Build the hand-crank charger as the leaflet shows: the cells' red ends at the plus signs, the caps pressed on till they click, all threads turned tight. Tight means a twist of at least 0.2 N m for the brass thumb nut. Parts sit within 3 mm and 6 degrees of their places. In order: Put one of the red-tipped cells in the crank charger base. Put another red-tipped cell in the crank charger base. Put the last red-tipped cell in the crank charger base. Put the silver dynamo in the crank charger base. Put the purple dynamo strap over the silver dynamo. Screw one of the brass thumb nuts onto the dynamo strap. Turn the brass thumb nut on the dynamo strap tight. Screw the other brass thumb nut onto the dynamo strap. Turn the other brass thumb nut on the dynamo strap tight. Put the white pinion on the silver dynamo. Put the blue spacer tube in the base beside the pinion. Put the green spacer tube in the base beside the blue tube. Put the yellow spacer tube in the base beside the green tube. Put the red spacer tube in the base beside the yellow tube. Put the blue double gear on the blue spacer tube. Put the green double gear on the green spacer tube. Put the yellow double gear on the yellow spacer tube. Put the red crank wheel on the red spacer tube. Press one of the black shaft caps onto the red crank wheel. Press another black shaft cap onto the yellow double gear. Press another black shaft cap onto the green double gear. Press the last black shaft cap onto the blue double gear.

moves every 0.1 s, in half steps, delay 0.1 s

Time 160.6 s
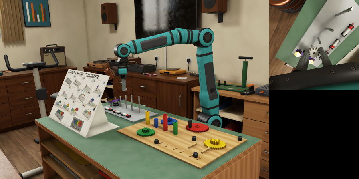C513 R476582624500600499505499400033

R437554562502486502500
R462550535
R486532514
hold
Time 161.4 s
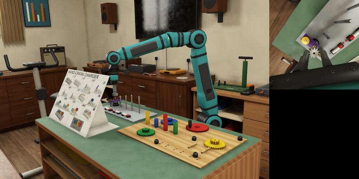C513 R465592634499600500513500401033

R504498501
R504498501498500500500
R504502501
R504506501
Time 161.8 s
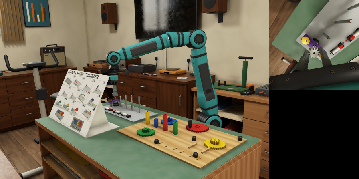C513 R465592634499600500513500401033

R504508501
R504510501
R502510498
R502510498
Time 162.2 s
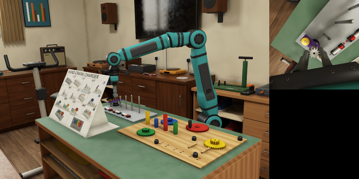C513 R466594635500600499513499401033

R502510498
R502514500
R502498500
hold
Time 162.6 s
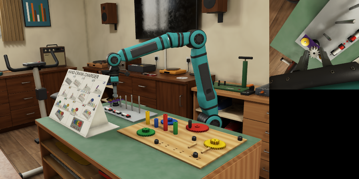C513 R466594634499600499513499401033

hold
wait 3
R502492498
R502488498
hold
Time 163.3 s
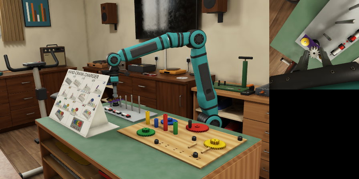C513 R466594634500600499513499401033

hold
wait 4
R504496499
hold
hold
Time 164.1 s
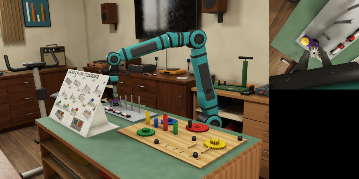C513 R466593634499600499513499401033

hold
R504500499
R504502499502500500500
R504506499
R502508498
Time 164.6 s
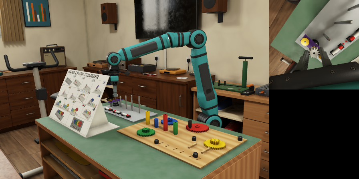C513 R466594634499600500513500401033

R502510500
R502510500
R502510500
R504510499
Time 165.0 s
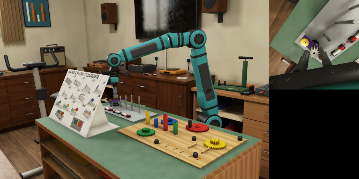C513 R466596634499600500513500401033

R504510499
R504510501
R504510501
R504508501
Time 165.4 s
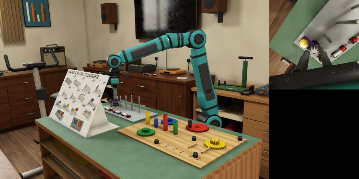C513 R466598634499600500513500401033

hold
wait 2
R502496500
hold
hold
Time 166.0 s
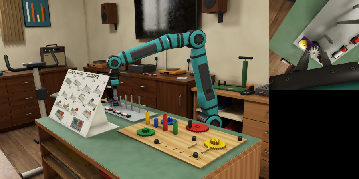C513 R466599634499600500513500401033

hold
R502498498500500500510
hold
hold
hold
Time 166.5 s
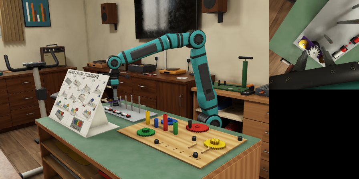C513 R466599634500600500513500401043

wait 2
R504472501
R507448493
R525428465
R543428431
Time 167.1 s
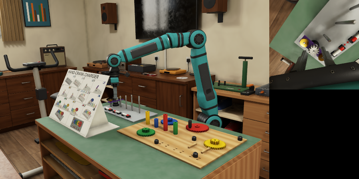C513 R467593633500600500513500401043

R564440396
R575454373500498500497
R583466360
R586472356
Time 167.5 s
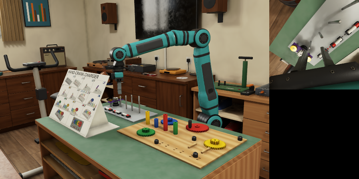C513 R478584614499600500514501401040

R587480355
R589486355
R589496355
R589506353
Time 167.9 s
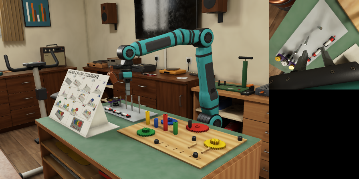C513 R492582590499600501514501401040

R587514355
R587518353498500498497
R587520355
R587520355
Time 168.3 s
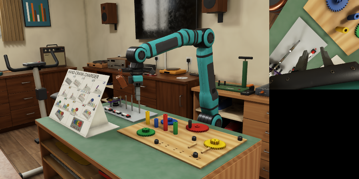C513 R506585566500600501514501401037

R585520357
R583520360
R574526375
R561532398
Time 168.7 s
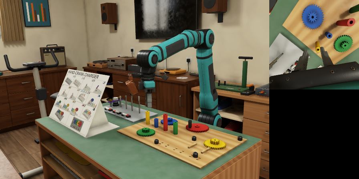C513 R519588543500600501514501401037

R542536431
R524538461
R510526485
hold
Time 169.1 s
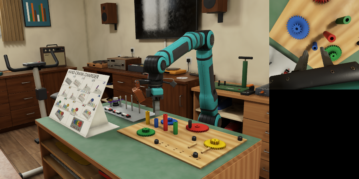C513 R524594534500600500514500401037

hold
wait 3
R499498504
hold
R499498504
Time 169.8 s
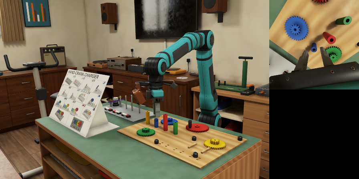C513 R524595534500600500514500401037

hold
hold
R498520502
R498542502
R498556502
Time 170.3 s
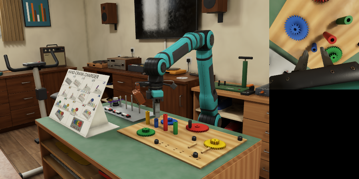C513 R524598534500600500514500401037

R500552502
R502532502
hold
hold
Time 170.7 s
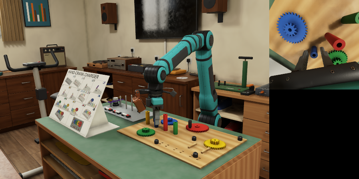C513 R524605534500600500514500401037

R500498502
hold
hold
R500498502500500500464
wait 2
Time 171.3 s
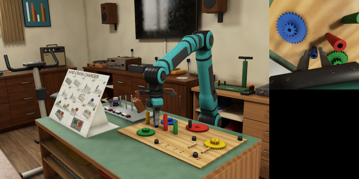C513 R524605534500600500514500401019

hold
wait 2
R502470502
R499442504
R494408515
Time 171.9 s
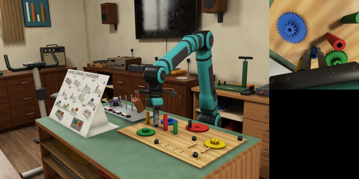C513 R524602534500600500514500401019

R483394532
R462404571
R442426609
R425454641
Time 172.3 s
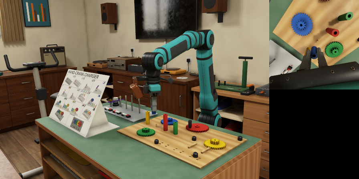C513 R519587543500600500514500401019

R418472654
R415482658
R415486660
R415486660
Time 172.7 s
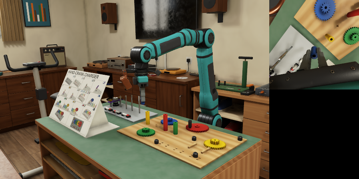C513 R505583568501600499514499401019

R415488660
R415486660
R415488660502502502500
R415490658
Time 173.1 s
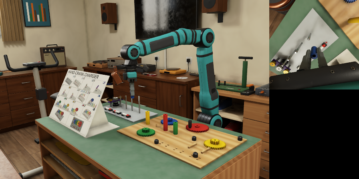C513 R491581594501600499514499401019

R418494656
R425500641
R435508623
R454518587
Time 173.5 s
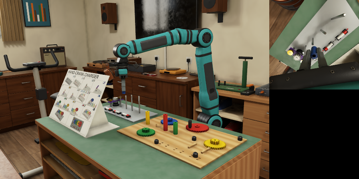C513 R479581617500600499513499401019

R473524553
R487520524
R497512510
hold
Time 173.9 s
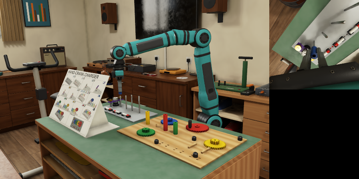C513 R475584624500600500513500401019

hold
R502498498
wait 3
R504498499
R504498497
hold
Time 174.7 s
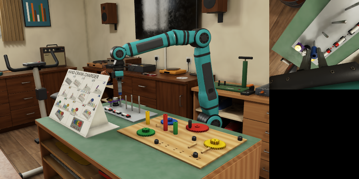C513 R475585624500600500513500401019

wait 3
R502498500
R502500500
R502504500
R502508500
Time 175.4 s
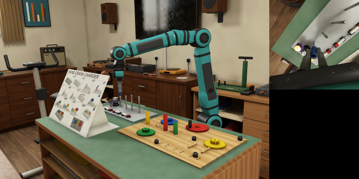C513 R475585624500600500513500401019

R502510500
R502510500
R504510501
R504510501
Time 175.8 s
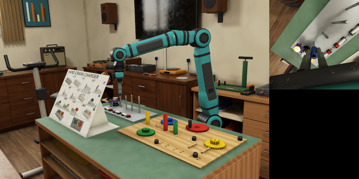C513 R475587624500600500513500401019

R504510501
R502508500
hold
hold
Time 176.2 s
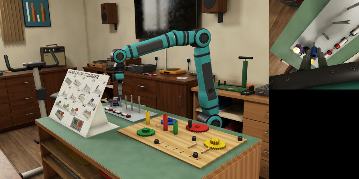C513 R475589624500600500513500401018

hold
hold
R502522498
R502548498
R502572498
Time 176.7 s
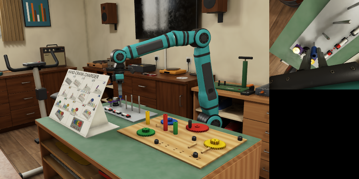C513 R475591624500600500513500401018

R502578500
R502566500
R502548500
R504524501
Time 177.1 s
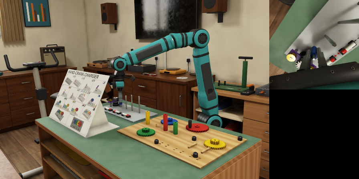C513 R475603624500600500513500401018

hold
hold
hold
R502498498500500500510
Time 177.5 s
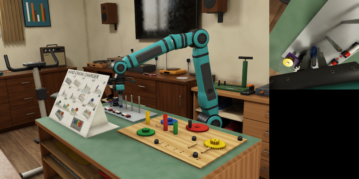C513 R475605624500600500513500401018

hold
hold
R502498500
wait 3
R502470500
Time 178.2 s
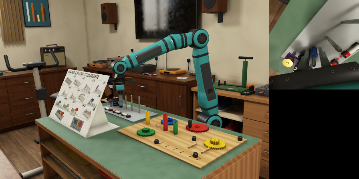C513 R475605624500600500513500401028

R502440500
R502402500
R505382495
R517380476
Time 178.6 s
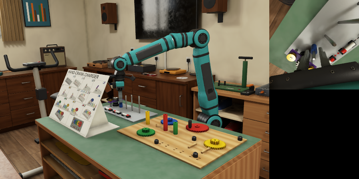C513 R475596624500600500513500401028

R533392450
R556414413
R576436381500500500503
R589454358
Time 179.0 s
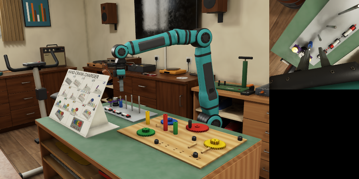C513 R480579615500600500513500401028

R597466349
R597478345
R597488345
R597498345
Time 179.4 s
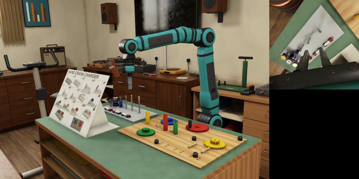C513 R495573590499600501513501401031

R597506345498500498503
R597510345
R597514345
R597514343
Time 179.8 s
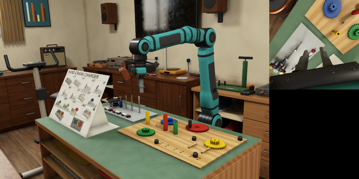C513 R511574565500600501513501401034

R599514344498500500500
R597512343
R597514345
R595516347
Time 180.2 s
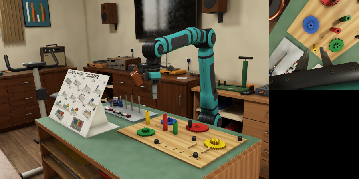C513 R527576539500600501513501401034

R592524353498500498503
R577548379
R558570411
R535574448
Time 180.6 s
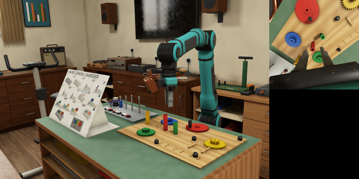C513 R541581517500600501513501401037

R518562474
R508536489
hold
R500504500
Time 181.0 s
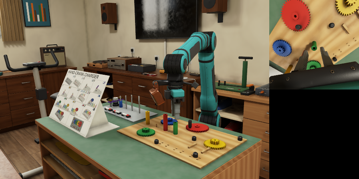C513 R544591511500600500513500401037

hold
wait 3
R499498506
hold
R499496506
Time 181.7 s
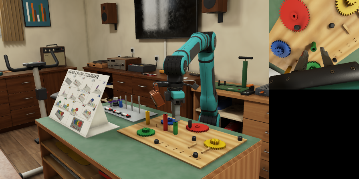C513 R544592511500600500513500401037

hold
hold
R499520504500500502500
R499542504
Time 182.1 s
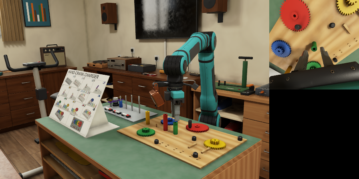C513 R544592512500600500513500401037

R499556504
R500552502
R500534502
hold
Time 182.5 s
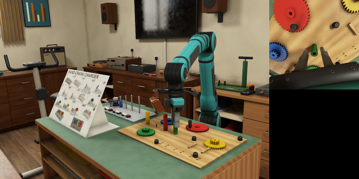C513 R543601512500600500513500401037

hold
hold
hold
R501496504500500500463
hold
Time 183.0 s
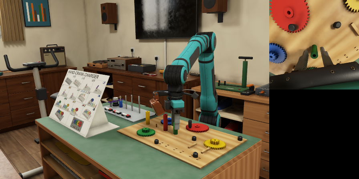C513 R544602512500600500513500401035

hold
hold
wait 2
R500468502
R499438506
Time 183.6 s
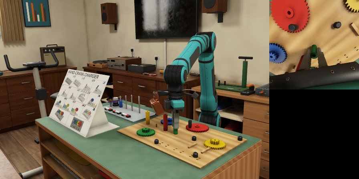C513 R544602512500600500513500401019

R491400519
R481382538
R460380569
R442392601
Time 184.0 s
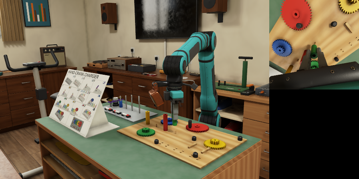C513 R542587515500600500513500401019

R424426631
R414454648
R411478658
R408486659
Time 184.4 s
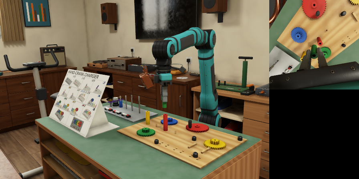C513 R530575535500600499513499401019

R408488661
R408488659
R408490661
R408490661
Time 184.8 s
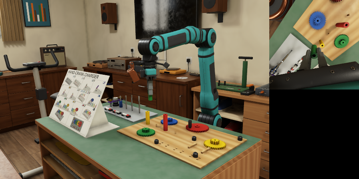C513 R515573561500600499513499401019

R408490661
R408490659
R408490659
R409496655
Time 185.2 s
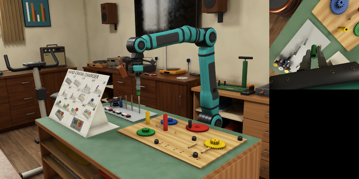C513 R499572587500600499513499401019

R417510642
R430524620
R453536583
R473538549
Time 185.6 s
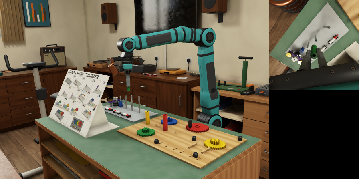C513 R487573607500600499513499401019

R489530521
hold
hold
hold
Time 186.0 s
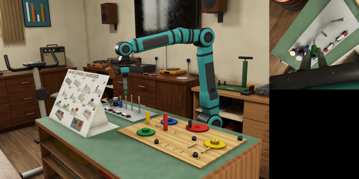C513 R484578613500600500513500401019

hold
hold
hold
R504498499
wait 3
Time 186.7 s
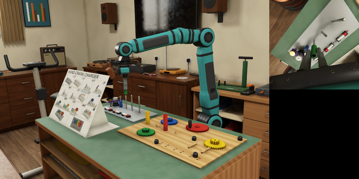C513 R484578613500600500513500401019

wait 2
R502500500
R502502500
R502506500
R502508500
R502510500
